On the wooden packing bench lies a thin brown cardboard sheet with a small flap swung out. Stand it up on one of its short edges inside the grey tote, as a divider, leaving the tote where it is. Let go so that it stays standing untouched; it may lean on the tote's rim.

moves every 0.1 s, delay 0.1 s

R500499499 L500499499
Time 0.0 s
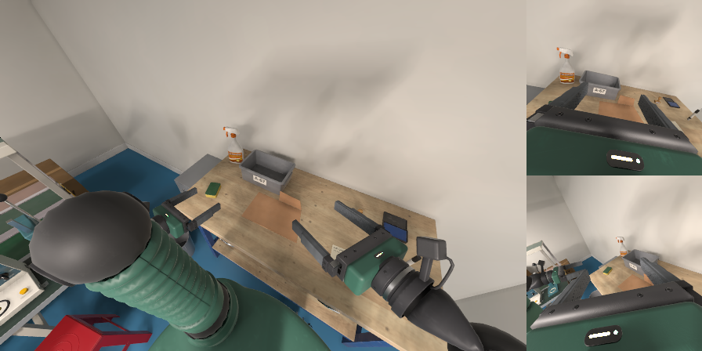C546 R533589305455528585589505545110e584565172 L455625344558523578581496441110e459548273

B500503504
B499512515
B498524530
B497535544
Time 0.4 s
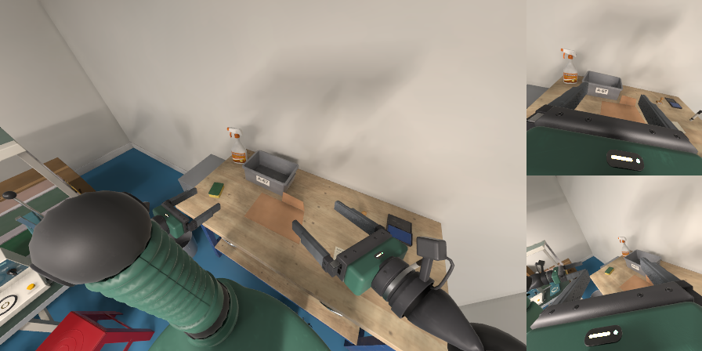C545 R533589305455527585589506545110e581565172 L454625345558523578581497441110e458548275

B495544555
B494551563
B494555569
B493556571
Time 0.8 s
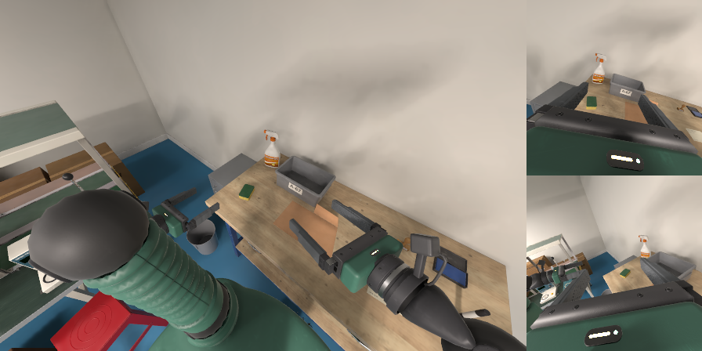C546 R532589306455528585589505545110e583564169 L453626345558523578581496441110e460548273

B493554569
B494550565
B495544557
B496536546
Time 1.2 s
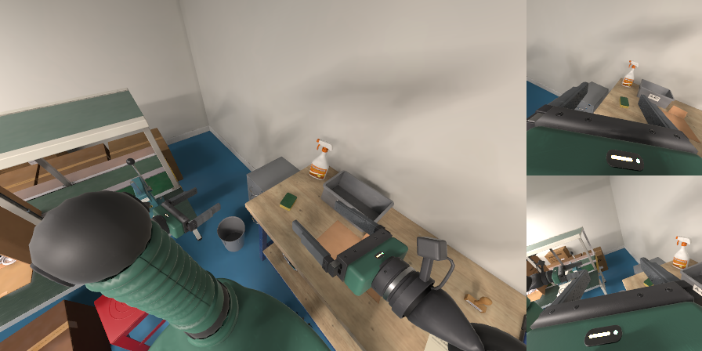C546 R534589305455528585589505545110e586565167 L455626344558523578581496441110e463548271

B497526533
B499514519
hold
hold
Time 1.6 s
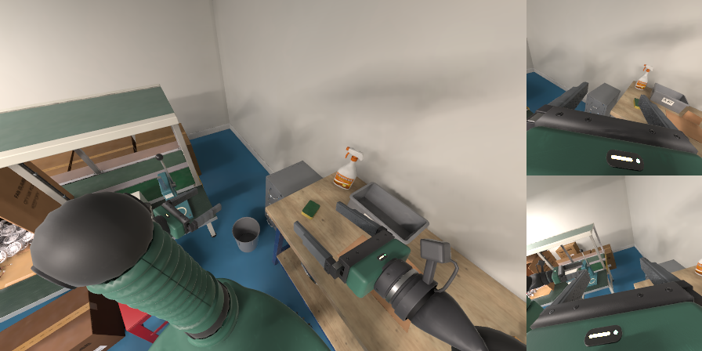C546 R535589304456529585589505545110e587565168 L457626343558523578581495441110e463547270

hold
hold
hold
hold
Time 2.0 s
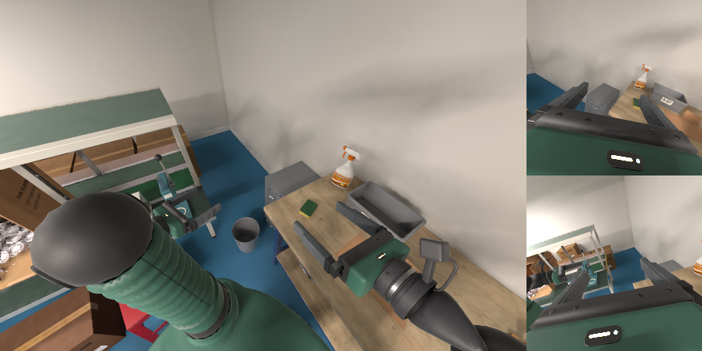C546 R534589305455528585589505545110e583566172 L455625344558523578581497441110e459548273

hold
hold
hold
hold
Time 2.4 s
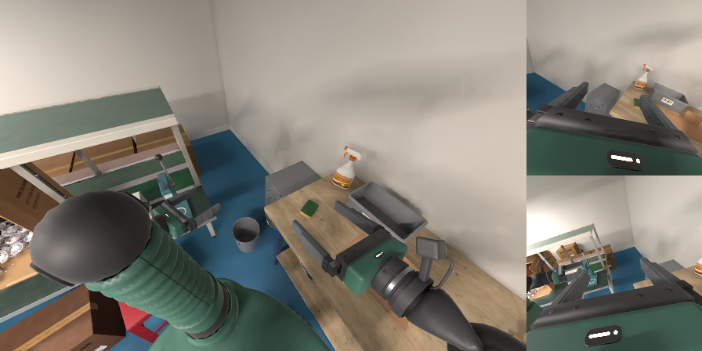C546 R533589305455528585589505545110e584565171 L455626344558523578581496441110e459548273

R511504498498503503500
R523509498496506507496e497503491
R534513497494508511500e493503488
R540516497493510512494e493503488
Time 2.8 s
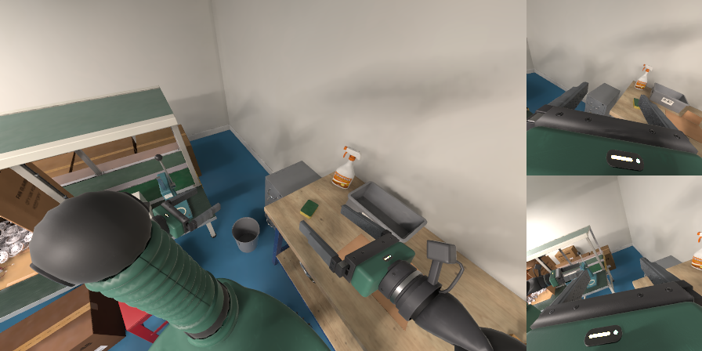C546 R539592305458528586591513540106e583566170 L455626344558523578581496441110e459548273

R543518497492511513500
R543519497492512513500
R542519497492512513500
R540519497492512513495
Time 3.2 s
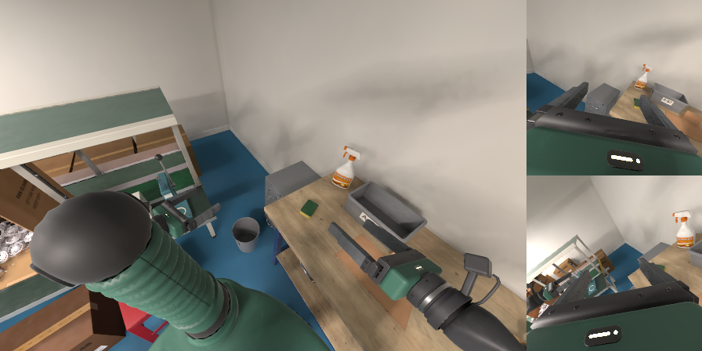C546 R557600303466531589591534523104e582567166 L455625344558523578581496441110e459548273

R539519497491512513500
R538519498491511513500
R538519498492511513500
R537520498492512513495
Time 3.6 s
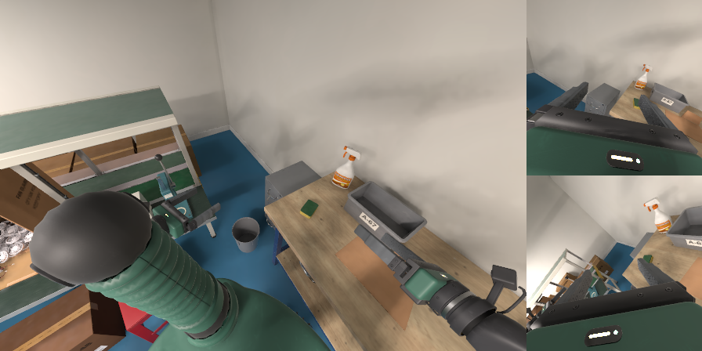C546 R574608303474535590584554503099e579566166 L455625344558523578581496441110e459548273

R537520498492512513500
R536519498491512513500
R534519498491512513500
R533520498492512513496
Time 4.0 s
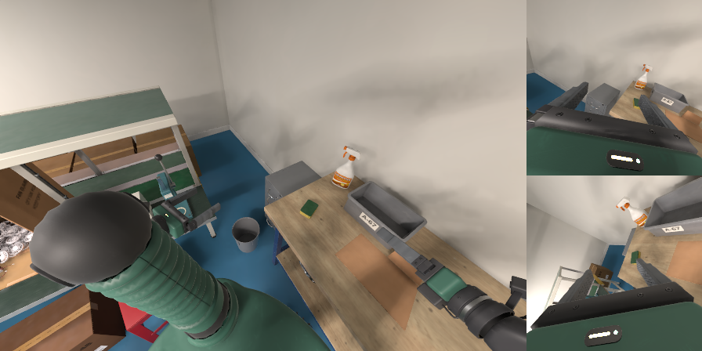C546 R589617302482542589571568483094e578563170 L455625344558523578581496441110e459548273

R533520498492511513500
R532520498492511513500
R531520498492512513500
R530520498492512513495
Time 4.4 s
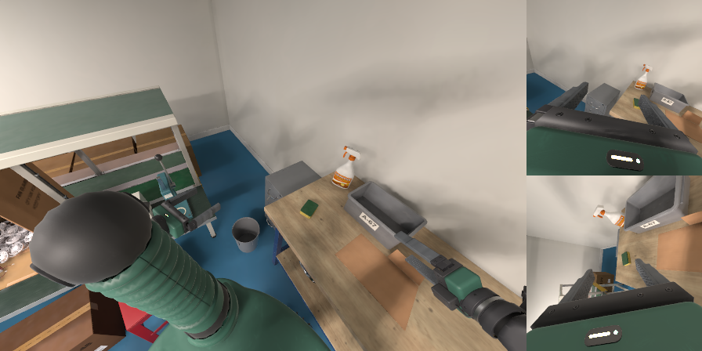C546 R603626301487548586552578464090e579559178 L455625344558523578581496441110e459548273

R530519498491512513500
R529519499491511513500e509498523
R528520499492511513500
R527521498492512513496
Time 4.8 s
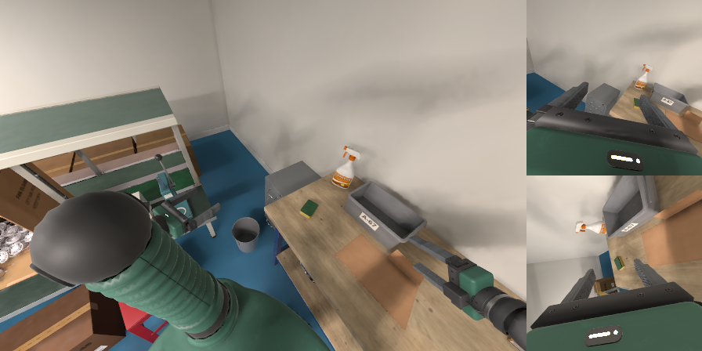C546 R615635301490556582529581448085e582558188 L455625344558523578581496441110e459548273

R526520498491512513500
R525519498491512513497
R524520499492512513500
R523520499492511513500
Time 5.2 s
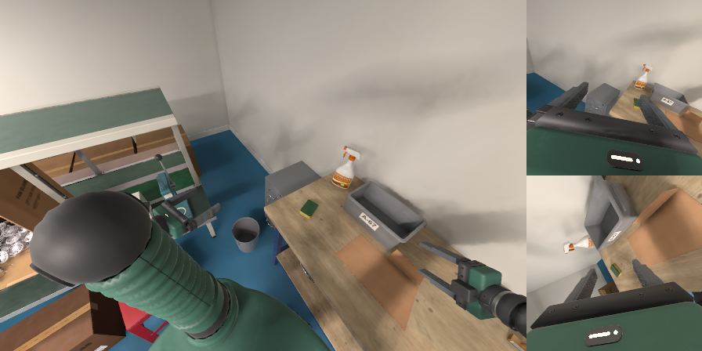C546 R626644300491564576503577436078e588560196 L455625344558523578581496441110e459548273

R523520499492511513500
R521520499491512513495
R520520499491512513500e510508525
R520520499492512513500e509509528
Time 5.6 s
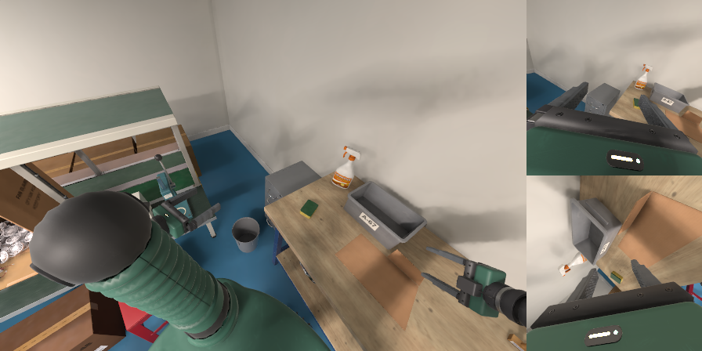C546 R636653300489571570477567429073e594564204 L455625344558523578581496441110e458548273

R519519500492511512500
R518520500492511512496
R517520499492512513500e511516526
R516520499492512513500e510517527
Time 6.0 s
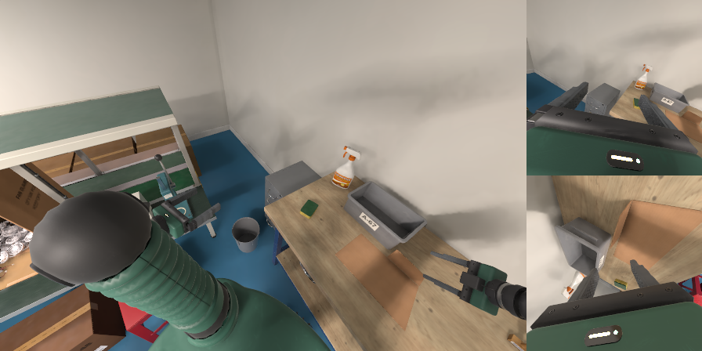C546 R644662300486576563454551428069e600569215 L455626344558523578581496441110e459548273

R515519501492511513500e511520525
R515519501492511513495e512523524
R514519501492512513500e512526523
R513520501492512513500
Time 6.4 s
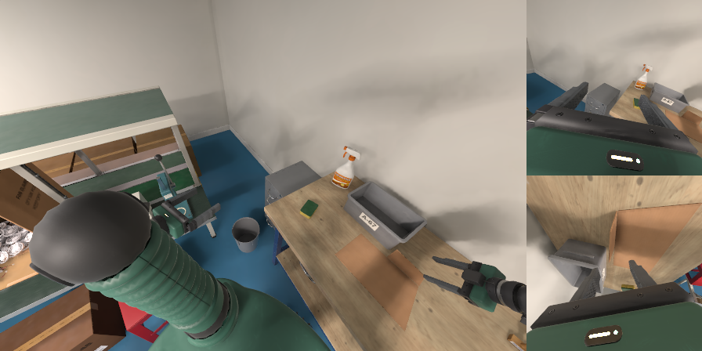C546 R651671300480580557434532432064e604578226 L455626344558523578581496441110e458548273

R512520501492511513500
R512519501493511513496e511533519
R510516501494510511500
R506512501495507508500
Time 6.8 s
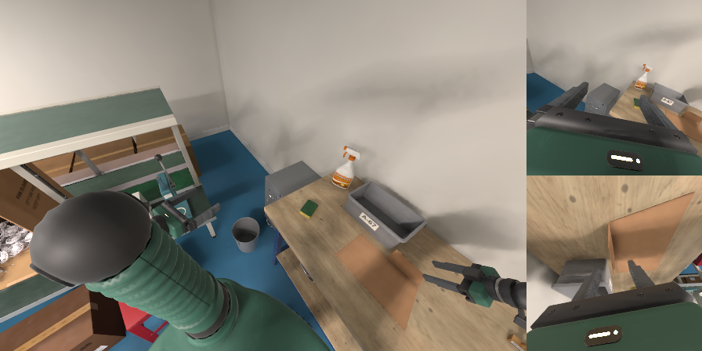C546 R656680301473581551419510442060e609591234 L454626344558523578581496441110e458548273

R502506500497504504500
hold
R500498499
hold
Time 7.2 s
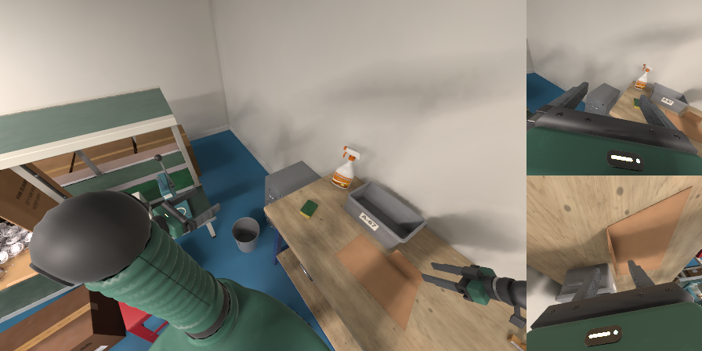C546 R657683301471582550416503446060e611598236 L454626344558523578581496441110e458548273

hold
hold
hold
R498497499
R498496499
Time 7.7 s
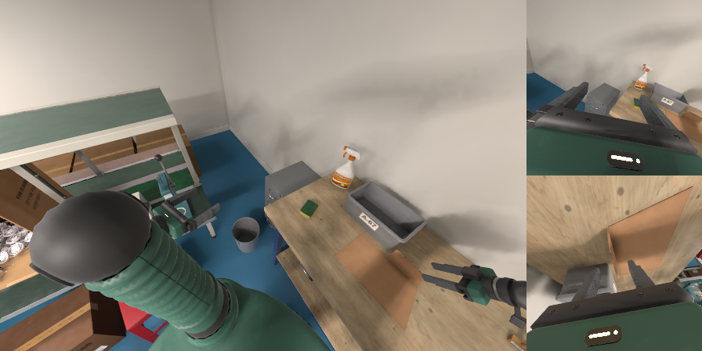C546 R657683301471582550416503446060e611598236 L454626344558523578581496441110e458548273

hold
hold
hold
R496509505500500500492
R493521511500500500478
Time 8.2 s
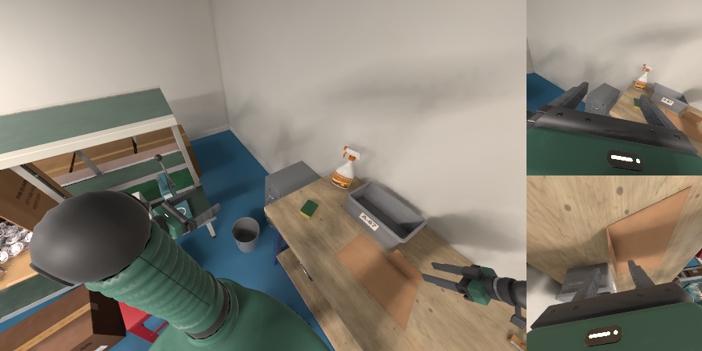C546 R657682301471582550416503446060e611597236 L454626344558523578581496441110e458548273

R489532518
R488536520500500500492
R489532518
R491524513500500500497
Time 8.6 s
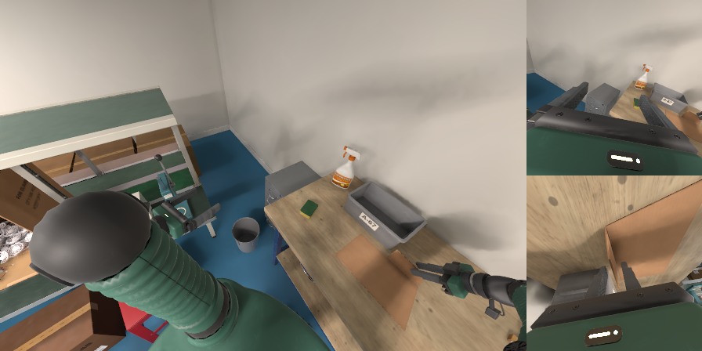C546 R654695308471582549416503446031e611605241 L454626344558523578581496441110e458548273

R494515508
R495510505
R498504503
hold
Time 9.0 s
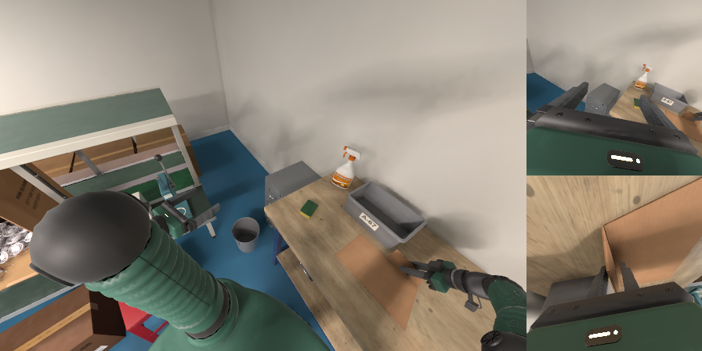C546 R651703312470582549416502446028e611610244 L454626344558523578581496441110e458548273

hold
R499498499500501500472
hold
hold
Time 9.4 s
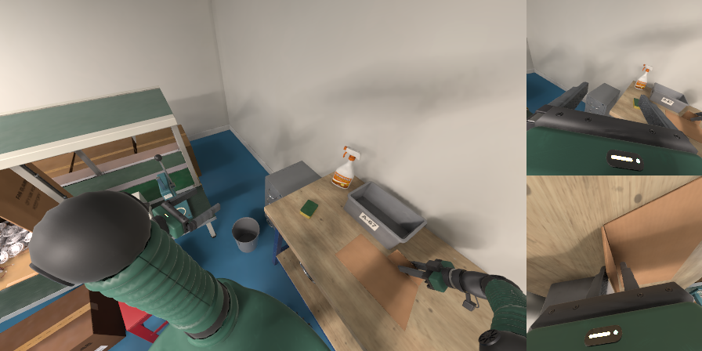C546 R651704313471582549416502446022e611610244 L454626344558523578581496441110e458548273

hold
hold
hold
R499483499501498498500
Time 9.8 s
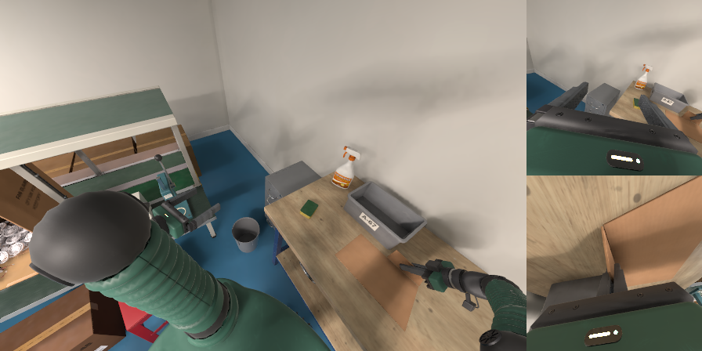C546 R651703313471582549416502446003e611610244 L454626344558523578581496441110e458548273

R499467499501496496500e496476496
R499456500501493493500e492468495
R499454500501491490500
R499454502502489487500
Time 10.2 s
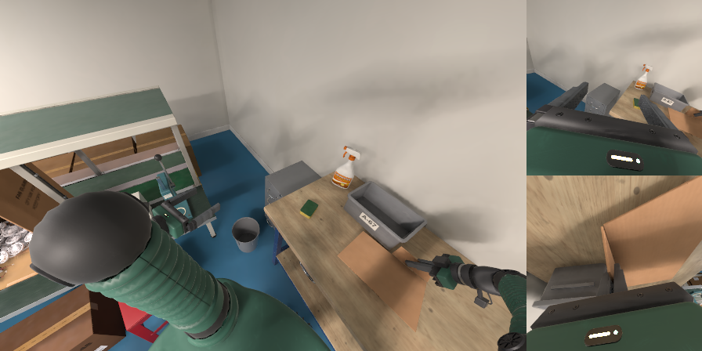C546 R651690313474583549420510441003e609601242 L454625344558523578581496441110e458548273

R498457503502488487500e482469503
R498460503502487487500e482473503
R499461503502487486500e483475500
R498462504502487486500
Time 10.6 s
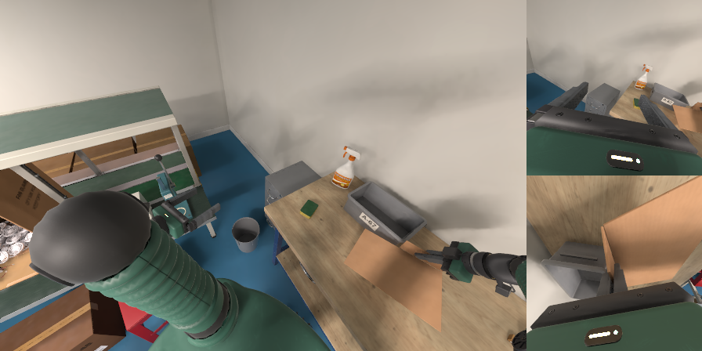C546 R651673314482586547435526428003e602587243 L454626344558523578581496441110e458548273

R497463504502488487500
R498464505503488487500
R498466505503488486500e482482500
R497467506502487486500e482483500
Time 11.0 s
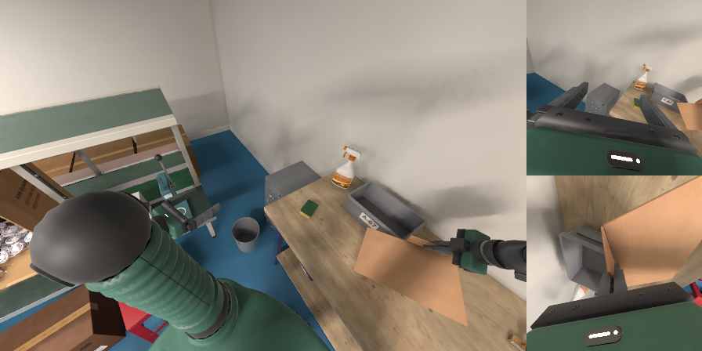C546 R650658316491587548456540420003e595577241 L454626344558523578581496441110e458548273

R496468507502488486500
R497469507502488487500
R496470507502488487500e484488500
R497471508503487486500e484489500
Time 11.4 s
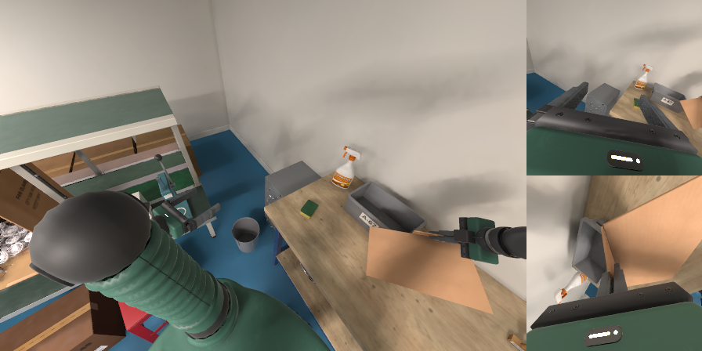C546 R649645320500587550480549415003e588570240 L455626344558523578581496441110e458548273

R496472509503487486500
R495473509502488486500
R495475509502488486500
R495476510503488487500
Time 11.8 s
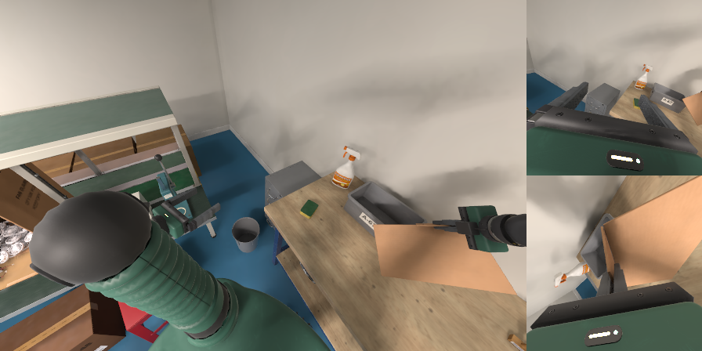C546 R647634324508584554507553416003e581565240 L455626344558523578581496441110e458548273

R495477511503488487500e489493499
R494479511503488486500
R494481511502488486500
R494483511502488486500
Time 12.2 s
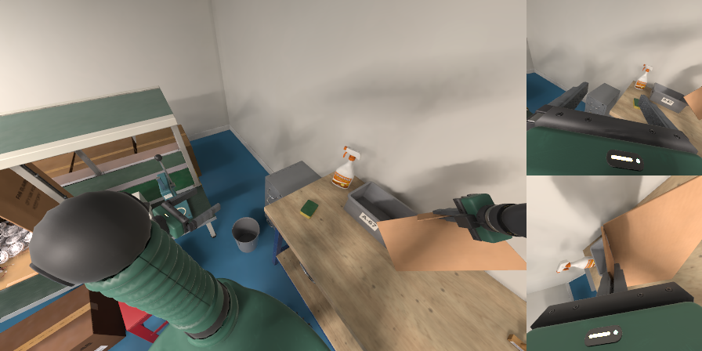C546 R645626329515580559532552421003e577562238 L455626344558523578581496441110e458548273

R494484512503487486500
R493486512503487486500
R493489512503488487500
R493491513503488486500
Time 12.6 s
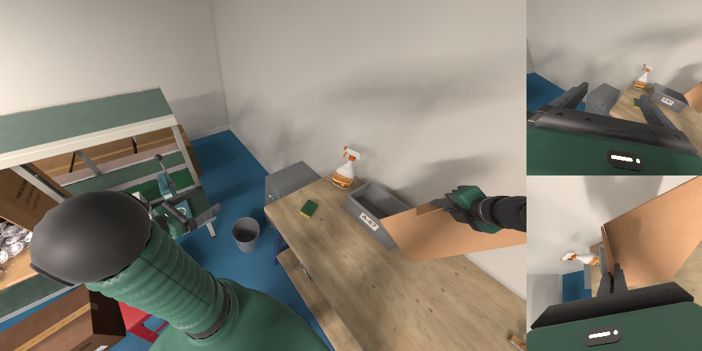C546 R643620334519574564556545431003e574560237 L455626344558523578581496441110e458548273

R493493513502488486500
R492496514502488486500
R491498514503488487500
R491501515503488487500
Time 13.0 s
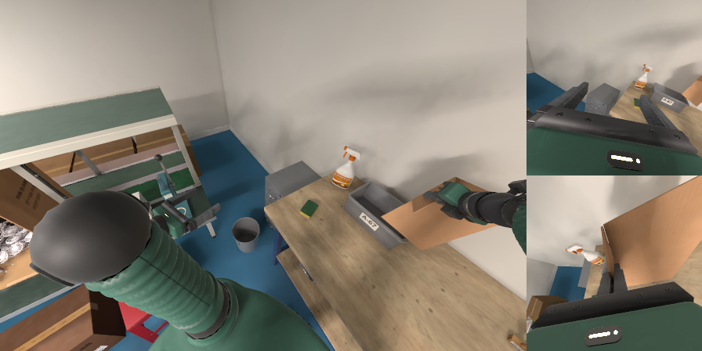C546 R639619341522568570576534444003e573559236 L455626344558523578581496441110e459548273

R492503514502487486500
R491507515502487486500
R491509516503488486500
R490511516503488486500
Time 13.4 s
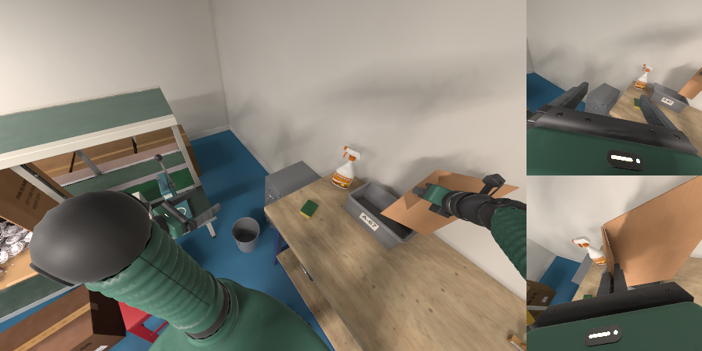C546 R636621348521561576590518460003e575559236 L455626344558523578581496441110e459548273

R490512516503488487500
R491511513502489489500
R494508510502492491500
R496504505501495495500
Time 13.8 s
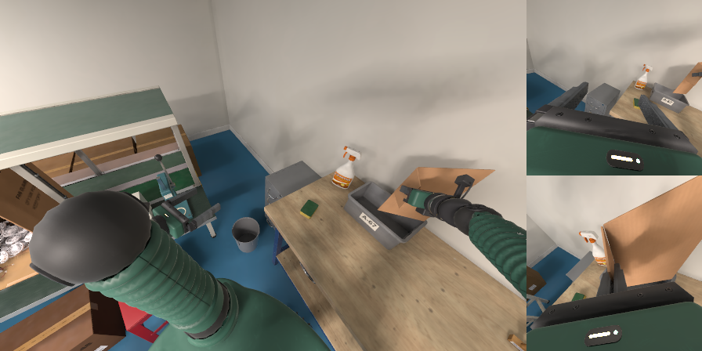C546 R632626355519555581597503476003e581562236 L455626344558523578581496441110e458548273

hold
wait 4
R500498498
hold
hold
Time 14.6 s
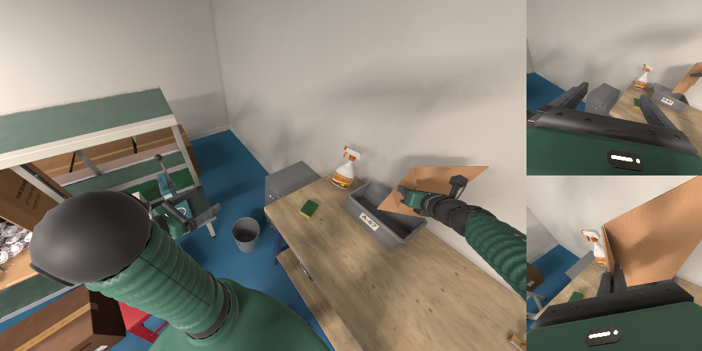C546 R631627356518554582598500479003e583564235 L455626344558523578581496441110e458548273

hold
R499511497
R499525496
R499538496
R499545495501501500500
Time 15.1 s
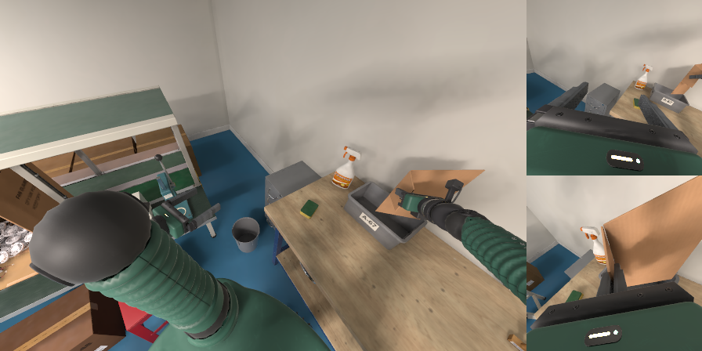C546 R631633355518554582598500478003e586565235 L455626344558523578581496441110e459548273

R499548494
R499546493e541538488
R499537494e530533492
R498526495e521526494
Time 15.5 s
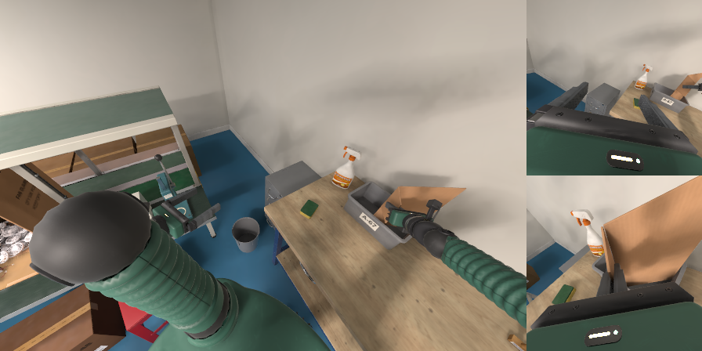C546 R631653353519554582597500477003e603578230 L455626344558523578581496441110e458548273

R498518495e514519495
R498512495e510514497
R499508496e506509498
R498505497e503505500
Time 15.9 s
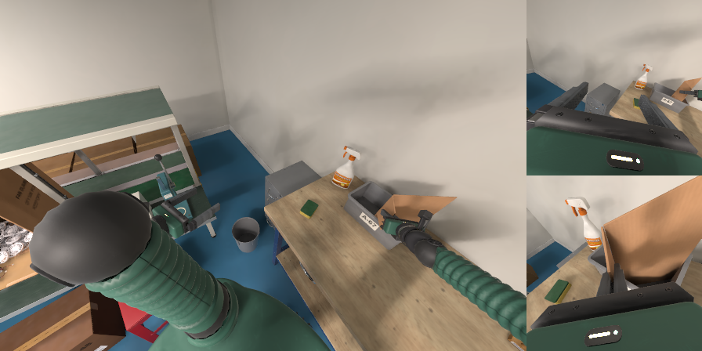C546 R630662352519553582597500477003e610587227 L454625344558523578581496441110e459548272

R498502498e500501501
Re499499502
hold
hold
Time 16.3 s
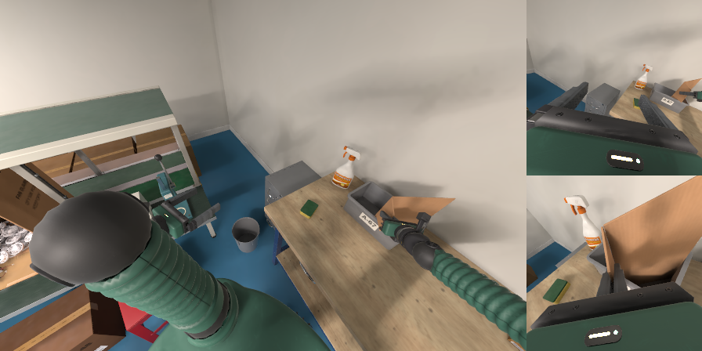C546 R630663352520553582597500477003e611589227 L455626344558523578581496441110e459548273

R499500498499500500530
hold
hold
R499498499
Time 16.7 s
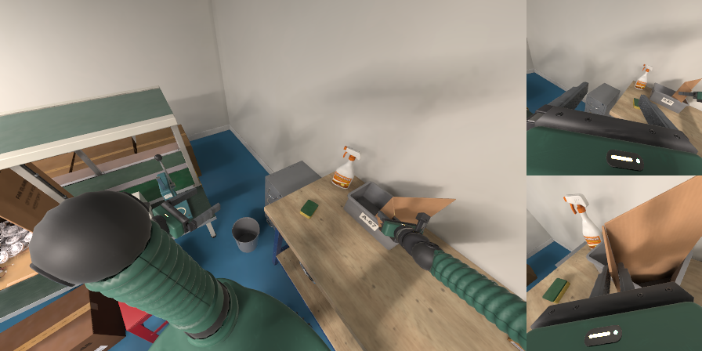C546 R630664351520554582597499477026e611589227 L455626344558523578581496441110e458548273

hold
hold
R500497498
R499493493
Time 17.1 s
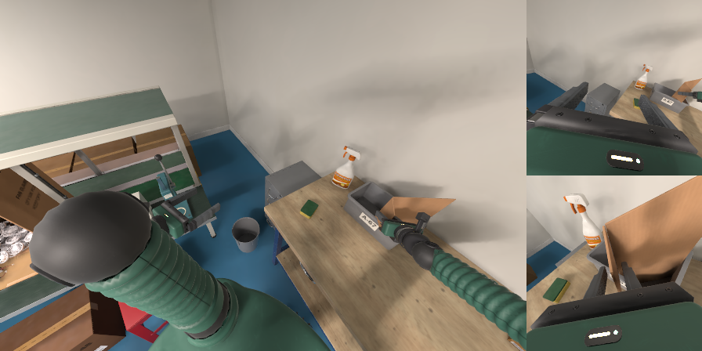C546 R630664351520554582597499477033e611589227 L455626344558523578581496441110e459548273

R497487486500500500508
R495479477
R493473470500500500507
R492469467
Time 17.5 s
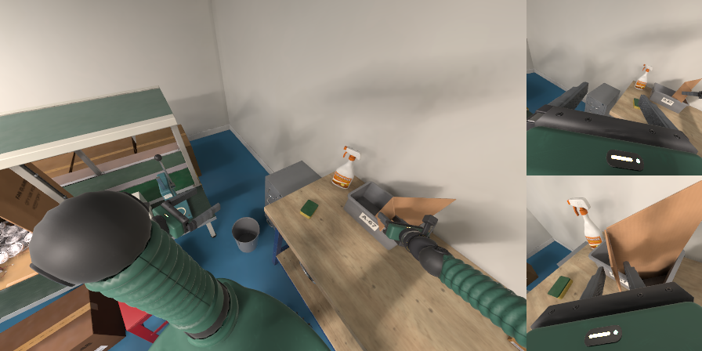C546 R628658344520554582597499477047e609584222 L454626344558523578581496441110e458548272

R491469466500500501505
R491470466
R492471468500499500503
R493475473
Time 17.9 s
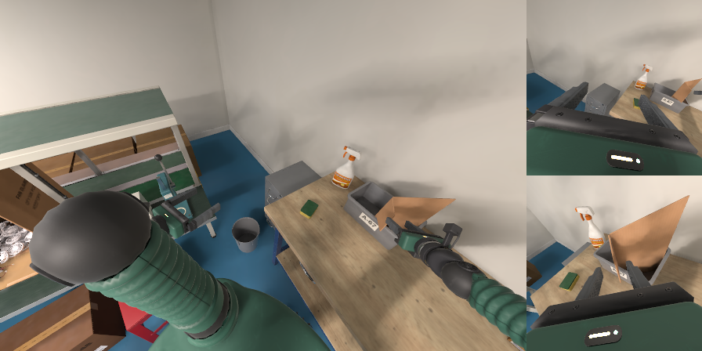C546 R625645331520554582597500477055e603572209 L455626344558523578581496441110e458548273

R495481479
R497490489
R499496496
hold
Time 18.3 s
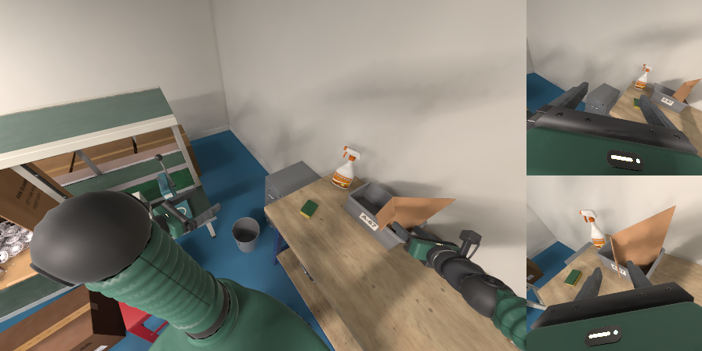C546 R624639324519554582597499477055e596565201 L455626344558523578581496441110e459548273

hold
hold
hold
hold
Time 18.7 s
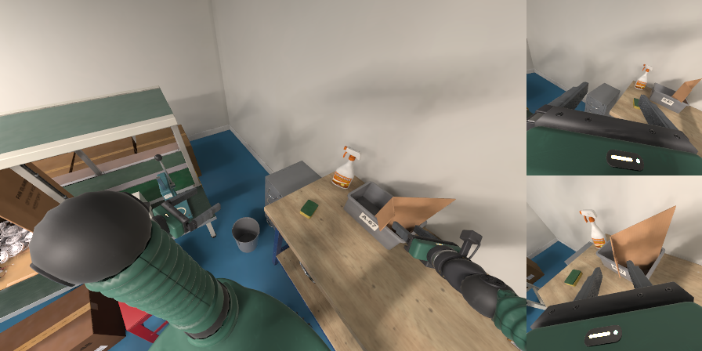C546 R624639324519554582597499478055e596565201 L455626344558523578581496441110e459548273

hold
hold
hold
hold
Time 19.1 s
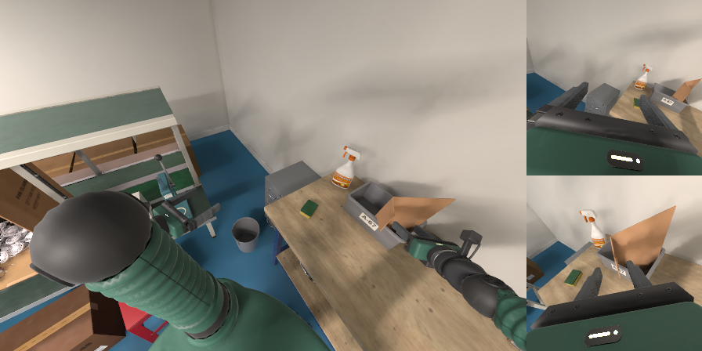C546 R624639324519554582597500478055e596565201 L455626344558523578581496441110e459548273

hold
hold
hold
hold
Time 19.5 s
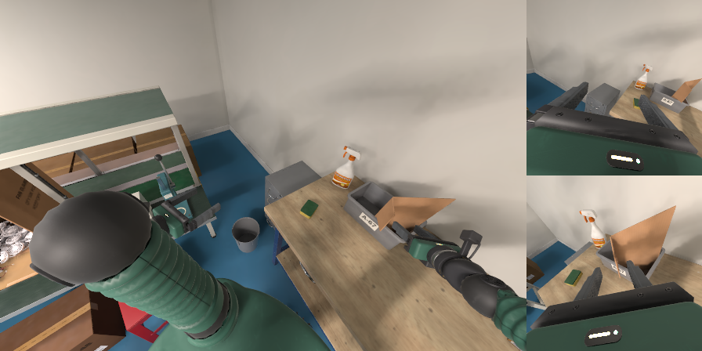C546 R624639324519554582597500478055e596565201 L455626344558523578581496441110e459548273

done
